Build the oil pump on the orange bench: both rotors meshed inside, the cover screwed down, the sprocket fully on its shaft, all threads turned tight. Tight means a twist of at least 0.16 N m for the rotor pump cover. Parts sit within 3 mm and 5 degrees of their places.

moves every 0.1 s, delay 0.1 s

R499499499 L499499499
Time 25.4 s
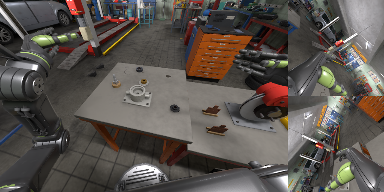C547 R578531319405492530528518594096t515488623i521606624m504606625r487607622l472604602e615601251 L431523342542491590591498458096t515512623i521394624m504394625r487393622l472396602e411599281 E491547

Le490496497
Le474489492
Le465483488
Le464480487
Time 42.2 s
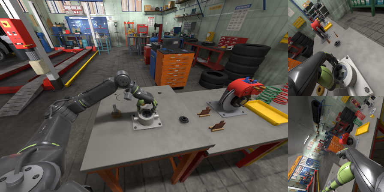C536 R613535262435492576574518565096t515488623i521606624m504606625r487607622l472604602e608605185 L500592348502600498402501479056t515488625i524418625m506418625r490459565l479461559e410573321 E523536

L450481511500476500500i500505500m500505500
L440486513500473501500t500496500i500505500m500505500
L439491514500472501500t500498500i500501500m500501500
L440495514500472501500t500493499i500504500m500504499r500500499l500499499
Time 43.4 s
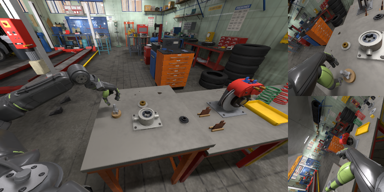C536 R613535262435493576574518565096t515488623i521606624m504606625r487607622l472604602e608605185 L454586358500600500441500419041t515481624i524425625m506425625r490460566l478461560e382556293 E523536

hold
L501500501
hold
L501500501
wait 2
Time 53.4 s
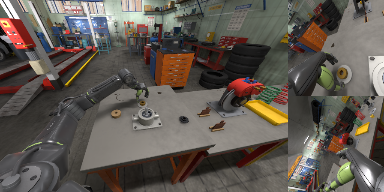C536 R613535262435493576574518565096t515488623i521606624m504606625r487607622l472604602e608605185 L495602383500600500433500426066t515494624i524413625m506413625r490459566l479461560e419575325 E523536

hold
hold
hold
hold
L499509500t500496500i499501500m500501500
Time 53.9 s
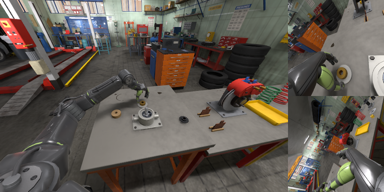C536 R613535262435493576574518565096t515488623i521606624m504606625r487607622l472604602e608605185 L496603383500600501433501426066t515494624i524413625m506413625r490459566l479461560e419575325 E523536

L499518501t501488500i499506500m500505499r500500499l500499498
L499518501t500495500i500502500m500502500r500501500l501500500
L500514500t501487499i500507500m500507499r500500498l501500498
L500508499t500503500i500501500m500501500r500500501l500500501
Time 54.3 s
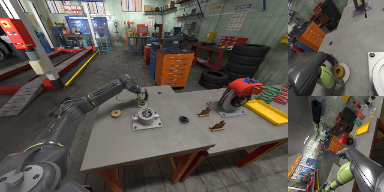C536 R613535262435493576574518565096t515488623i521606624m504606625r487607622l472604602e608605185 L495610383500600500433500426053t515485624i524417625m506417625r490460565l479461559e418578323 E523536

hold
L499499500500500500500
Lt500496500i500505500m500505500
Lt500495500i500505500m500505500
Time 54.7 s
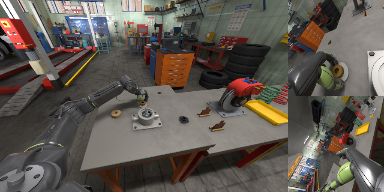C536 R613535262435492576574518565096t515488623i521606624m504606625r487607622l472604602e608605185 L495611383500600500433500426054t515487624i523419625m506418625r490460566l478461560e418578323 E523536

Li500505500
Lt500496500i500505500m500504500
Lt500496500i500505500m500504500
Li500505500m500504500
Lt500496500i500499500m500504500
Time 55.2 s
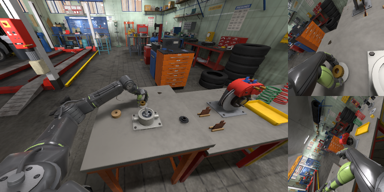C536 R613535262435493576574518565096t515488623i521606624m504606625r487607622l472604602e608605185 L495610383500600500433500426040t515481624i524426626m506426625r490460566l478461560e418578323 E523536

Lt500501500i500499500m500504501
Lm500504501
Lt500491499i500506499m500503499r500500499l501500499
Lt501482496i499510498m500506497r500500497l501500497
Lt501487498i500506499m500503498
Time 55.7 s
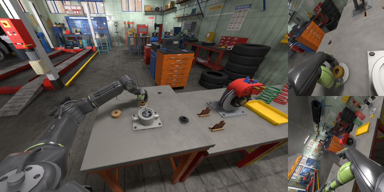C536 R613535262435492576574518565096t515488623i521606624m504606625r487607622l472604602e608605185 L495610383500600500433500426037t515480624i524427625m506428625r490460565l479461559e418578323 E523536

Lt501486497i499507499m500505498r500500497l501500497
Lt501484497i499509499m500507498r500500497l501500498
Lt501482496i499510498r500500497l500500498
Lt502481496i499511498m500509498r500500497l500500498
Lt502480495m500509497r500500497l500500498
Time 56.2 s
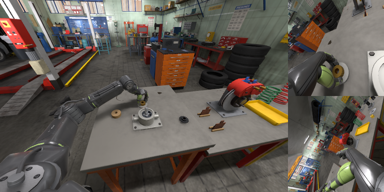C536 R613535262435493576574518565096t515488623i521606624m504606625r487607622l472604602e608605185 L495610383500600500433500426036t515479624i524427625m506428625r490460560l479461555e418578323 E523536

Li499511498l500499498
Lt502479495m500509497r500499498l500499498
L499492499500499500500t502478495i498512498m499510497
L499481499500496500500r499499498l500499499
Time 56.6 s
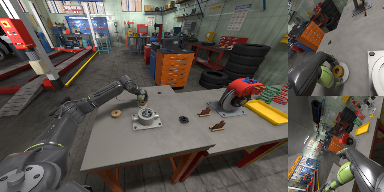C536 R613535262435493576574518565096t515488623i521606624m504606625r487607622l472604602e608605185 L495610383500600500433500425036t515479624i524427626m506428625r491459558l479460552e418578323 E523536

L500465500500493500500t503476494i498513497r499499499l500499499
L500450499500491500500m500511497
L500439499500490500500t503474492i499515496m500512496r500498499l500499499
L500437499500489500500e514471511
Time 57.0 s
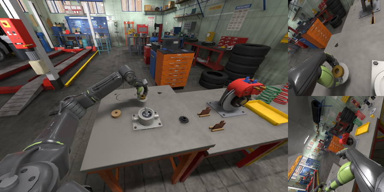C536 R613535262435493576574518565096t515488623i521606624m504606625r487607622l472604602e608605185 L495590383500600500444500417036t515479624i524428626m506429625r490458556l478458551e422571327 E523536

L501444488500489500500e510472508
L504459469500490501500t503474493
L507474452500490501500
L509489442500489500500
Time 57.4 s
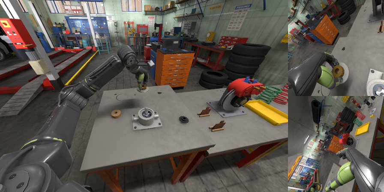C536 R613535262435493576574518565096t515488623i521606624m504606625r487607622l472604602e608605185 L497571371499600501458500409036t515479624i525428625m506429625r490457556l478458551e425561329 E523536

L510502441500489500500e501493501
L509511443500490500500e501487501
L506518456499493500500e496484499
L503525478498496500500e493491498
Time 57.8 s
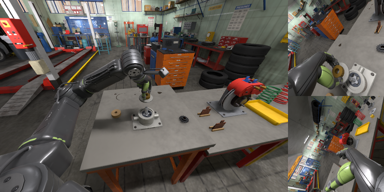C536 R613534262435492576574518565096t515488623i521606624m504606625r487607622l472604602e608604185 L501574349499600502472501404036t516479624i525428625m506429625r490457556l478458551e424556330 E523536

L500521493e494498498
L499512499
L499501500
hold
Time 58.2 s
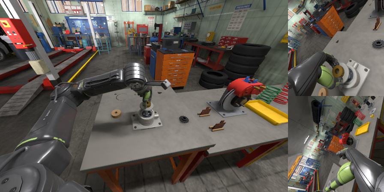C536 R613534262435492576574518565096t515488623i521606624m504606625r487607622l472604602e608605185 L502580347499600500473500404036t516479624i525428625m506429625r490457556l478458551e423556329 E523536

hold
hold
L498503501500501499500
L498507501500502498500
L498508500500502498500
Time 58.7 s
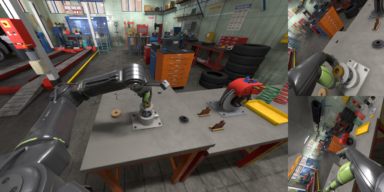C536 R613534262435492576574518565096t515488623i521606624m504606625r487607622l472604602e608605185 L502582347501600500472500404036t516479624i525428625m506429625r490457556l478458551e421557328 E523536

L498508500
L499511500
L499516500
L499518500
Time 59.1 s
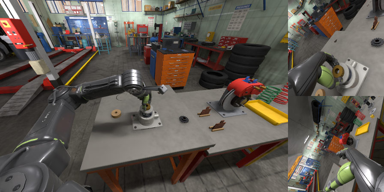C536 R613534262435492576574518565096t515488623i521606624m504606625r487607622l472604602e608605185 L501588347501600500471501404036t516479624i525428625m506429625r490457556l478458551e419561327 E523536

L499517500
L499512500
L500507500
hold
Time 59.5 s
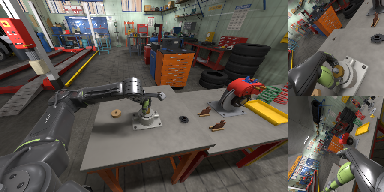C536 R613534262435492576574518565096t515488623i521606624m504606625r487607622l472604602e608605185 L501594347501600500471501404035t516479624i525428625m506430625r490457556l478458551e419563327 E523536

L499500500
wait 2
L500501500500522501500
L500501500500543501500
L500500500500550500500i497514497m501509497
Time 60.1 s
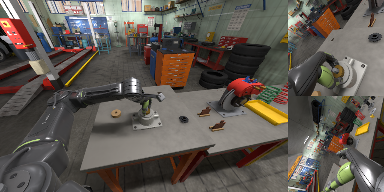C536 R613534262435492576574518565096t515488623i521606624m504606625r487607622l472604602e608605185 L501594347500600500450500413035t516479624i525428625m505430624r490457556l478458551e412564324 E523536

L500501500501550500500e482499489
L500500500501549500500
L501500500500547500500
L501501500500548500500
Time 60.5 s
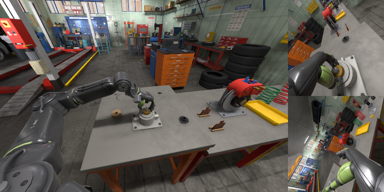C536 R613535262435492576574518565096t515488623i521606624m504606625r487607622l472604602e608605185 L502594347500600500402499479036t516479624i524428626m506429625r490457556l478458551e409565322 E523536

L501501500500550500500t501476494i498513497
L501500499500536500500t500489498i499506499m500504499
L500500499500515500500t500501500i500499500m500499500
Lt500502500i500497500m500497500
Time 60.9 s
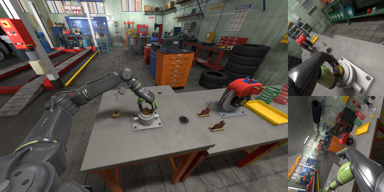C536 R613535262435493576574518565096t515488623i521606624m504606625r487607622l472604602e608605185 L502594347500600500404500528037t516480625i523428626m506430625r490457556l478458551e416567325 E523536

Lt500504500i500495500m500495500
Lt500510500i500489500m500488501r500501502l500501501
Lt499510500i500492500m500490501r500502506l501502505
Lt499505500r500501504l500502504
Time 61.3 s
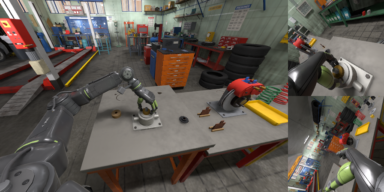C536 R613535262435492576574518565096t515488623i521606624m504606625r487607622l472604602e608605185 L502594347500600500404500529053t516487625i524419626m506420625r490458557l478459551e416567325 E523536

Ll501502504
Lr500502504l501502503
Ll501501503
Lt500499500
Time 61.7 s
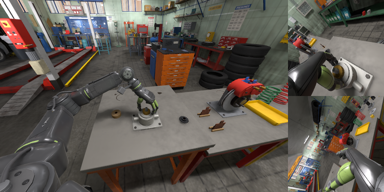C536 R613535262435492576574518565096t515488623i521606624m504606625r487607622l472604602e608605185 L502594347500600500404500529059t515490625i524417626m506417626r490460563l479462557e416567325 E523536

Lr500500502l500500501
Ll500500501
hold
Lr500499501l500499501
L500500499500500496500
L500501499498500492500
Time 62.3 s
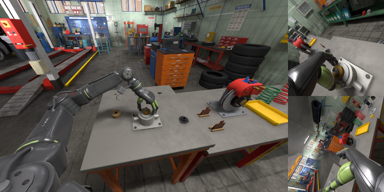C536 R613535262435492576574518565096t515488623i521606624m504606625r487607622l472604602e608605185 L502594347501600500404501529058t515490625i524417626m506417626r490460566l478461559e416567325 E523536

L504501505498497493500
L510501514499494497500
L516502517500493499500
L521502513500493499500t498497500
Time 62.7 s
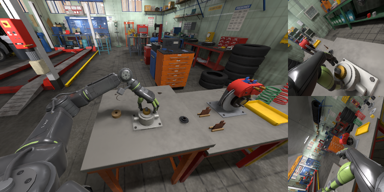C536 R613535262435492576574518565096t515488623i521606624m504606625r487607622l472604602e608605185 L506594351508600498403508523061t516493625i524417626m506417626r490460566l478461559e418569326 E523536

L524502506500493499500t499495500
L524502498500492499500t501493500e511498505
L520501490500492499500t504492500
L516500483499492499500t507493500
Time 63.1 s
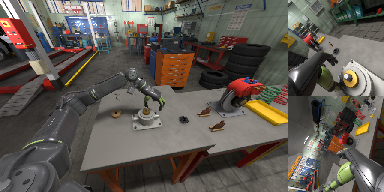C536 R613535262435493576574518565096t515488623i521606624m504606625r487607622l472604602e608605184 L515595353509600500401509512060t508491624i524417626m506417626r490460566l478461559e422568328 E523536

L510500479499492500500t510496501
L502501477500492500500t510501501
L493501479500492499500t508505501
L487501482499492500500t505506500
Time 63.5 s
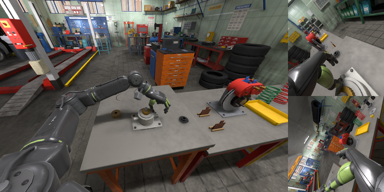C536 R613535262435492576574518565096t515488623i521606624m504606625r487607622l472604602e608605185 L518595344509600501400509501051t516482624i524417626m506417626r490460566l478461559e419568327 E523536

L482501487499492500500t503508500
L477501493500492500500t500510500
L475501501500492500500t497510501
L476501509500493500500t494509501
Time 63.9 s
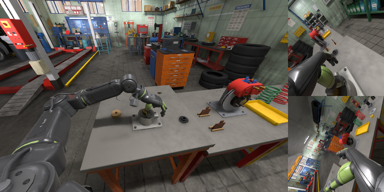C536 R613535262435492576574518565096t515488623i521606624m504606625r487607622l472604602e608605185 L511595340509600502401509489055t522487624i524417626m506417626r490460566l478461559e410567322 E523536

L480500516500493500500t493507500
L484501522500492500500t492504500
L491501525500492500500t492501500
L497501527500493500500t493497500
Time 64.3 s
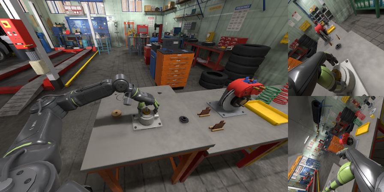C536 R613534262435492576574518565096t515488623i521606624m504606625r487607622l472604602e608605185 L503595347509600502403509477065t518496624i524417626m506417626r490460566l478461559e406566320 E523536

L505501525500493500500t494495500
L512501522500493500500t497493500e514499509
L517500517501493499500t499492500e516497510
L521500511501492499500t502491500e518500510
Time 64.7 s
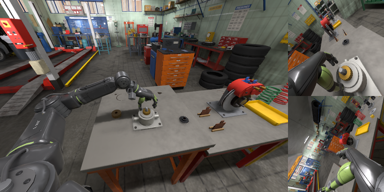C536 R613535262435493576574518565096t515488623i521606624m504606625r487607622l472604602e608605185 L506595356508600503406508467064t510495624i524417626m506417626r490460566l478461559e412566323 E523536

L522500502500492500500t504492500
L521500495500492499500t506494500
L518500487500492499500t509497500
L513500481500492500500t510501501
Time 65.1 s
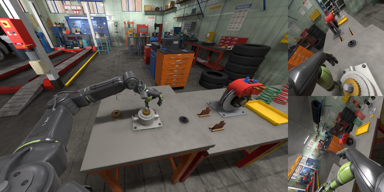C536 R613535262435493576574518565096t515488623i521606624m504606625r487607622l472604602e608605184 L515595357508600504411509456052t509484623i524417626m506417626r490460566l478461559e418566326 E523536

L505500479500492500500t509505501
L497500479500492500500t506506501
L490501480500492500500t504508501
L484501483500493500500t501510501
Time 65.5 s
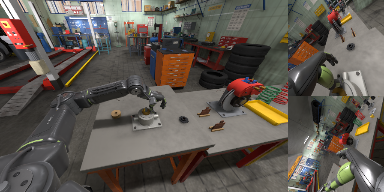C536 R613535262435492576574518565096t515488623i521606624m504606625r487607622l472604602e608605185 L517595349508600505416509446050t519482624i524417626m506417626r490460566l478461559e418566326 E523536

L478501489500493500500t498511501
L474500496500492500500t495510500
L474501504499492500500t493508500
L476501511500493500500t492505500
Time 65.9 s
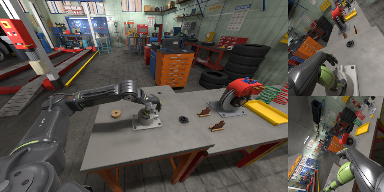C536 R613535262435492576574518565096t515488623i521606624m504606625r487607622l472604602e608605185 L507595345507600506424509435062t521493624i524417626m506417626r490460566l478461559e410566322 E523536

L480501517500493500500t492501500
L484501522500492500500t493498500
L491501525500492500500t495495500
L499501526500493500500t497494500e505499504
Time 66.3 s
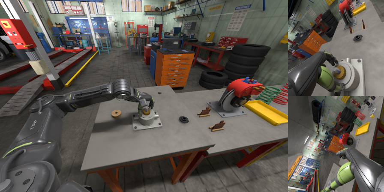C536 R613535262435492576574518565096t515488623i521606624m504606625r487607622l472604602e608605185 L501595352506600506431509428065t513497624i524417626m506417626r490460566l478461559e407566320 E523536

L507501524501493500500t499492500e514498509
L513501520501492500500t501492500
L517501514500492500500t504492500
L521500507500493499500t507493500
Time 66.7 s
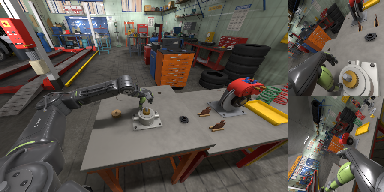C536 R613534262435493576574518565096t515488623i521606624m504606625r487607622l472604602e609605185 L504595361505600507440509420060t507492624i524417626m506417626r490460566l478461559e414565324 E523536

L522500499500492499500t510495501
L521500491501492500500t511500501
L515500484501492500500t509504501
L509500480500492500500t506506501
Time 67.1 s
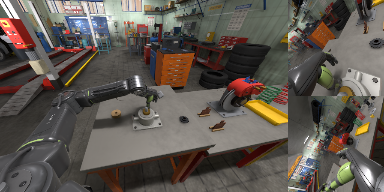C536 R613534262435493576574518565096t515488623i521606624m504606625r487607622l472604602e608605185 L512595360504600508449509414051t515482624i524417626m506417626r490460566l478461559e423566328 E523536

L501501479500493500500t504508501
L494501478500493500500t501510501
L486502480499492500500t498510500
L480502484499492500500t495510500
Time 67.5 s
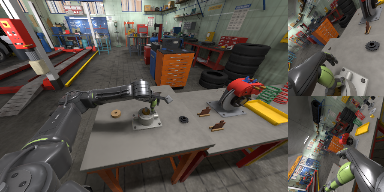C536 R613534262435492576574518565096t515488623i521606624m504606625r487607622l472604602e608605185 L512595351504600509460510409053t522485625i524417626m506417626r490460566l478461559e424566329 E523536

L476502490500492501500t493510500
L473502497500493501500t491505500i500502500m500503500
L479501499496495502500t493500500i500505500m500505500
L489499498492498503500t495499500m500505500
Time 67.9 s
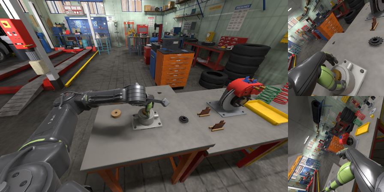C536 R613534262435492576574518565096t515488623i521606624m504606625r487607622l472604602e608605185 L503595348503600508470509405060t519492624i524418626m506418626r490460566l478461559e419566327 E523536

L497498499493500502500t498498500i500501500m500501500
Lt500488500i500504500m500504499r500500499l501500499
Lt500499500i500501500m500501500l501500500
Lt500495500i500504500m500503500r500501500
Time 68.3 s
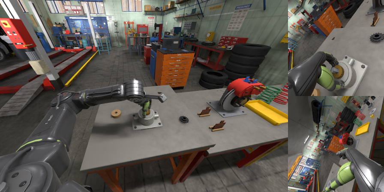C536 R613534262435492576574518565096t515488623i521606624m504606625r487607622l472604602e608605185 L502595347501600500471500404048t515486625i524422626m506423625r490460566l479461559e420565327 E523536

Lt499496500i500505500m500505500r500500501l500500501
L499499500t500495500i500505500
Lt500495500i500506500m500505500
Lt500495500i500501500m501500500
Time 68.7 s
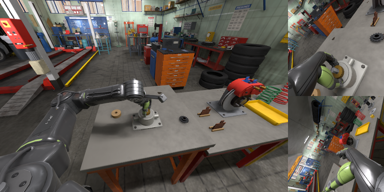C536 R613534262435492576574518565096t515488623i521606624m504606625r487607622l472604602e608605185 L502595347501600500471500404040t515482625i524427626m506427625r490460566l479461560e420565327 E523536

Lt500497499i500503499m500502499
Lt501485497i499509498m500507498r500500498l500500498
Lt502474493i498515496m499514495r500500497
Lt503470491i498517496m499516495r500500497l501500497
Lt503470491r500500497
Lt503469491i498517496m500515495r500500497l501499497
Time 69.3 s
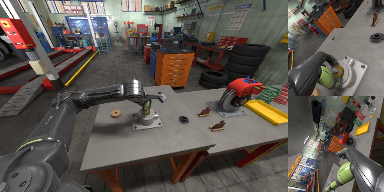C536 R613534262435492576574518565096t515488623i521606624m504606625r487607622l472604602e608605185 L502595347501600500471500404036t515479624i524429625m505429625r490460563l479461557e420565327 E523536

Lr500500497
Lr500500497l500500498
Lr500500497l500500498
hold
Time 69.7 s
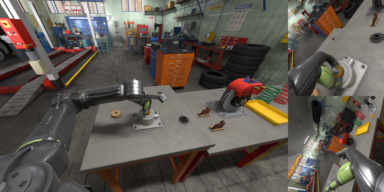C536 R613534262435492576574518565096t515488623i521606624m504606625r487607622l472604602e608605185 L502595347501600500471500404036t514479624i523429626m506429625r490460559l479460554e420565327 E523536

L499499499500502500500r500499498l500499498
L499499499500510501500e492496497
L499499499500520501500
L499500499500533500500i499518495r499499499l500499499
